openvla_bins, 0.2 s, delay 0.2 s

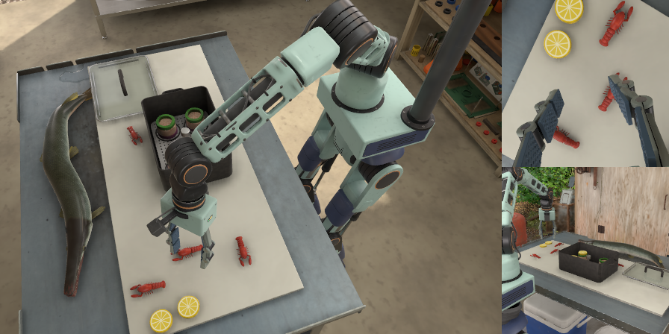R -136 191 901, -9 71 70, -89 -37 26, 66. Base. Camera 957, 1 -59 -81

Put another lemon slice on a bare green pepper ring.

126 152 120 129 125 122 123 128 128 128
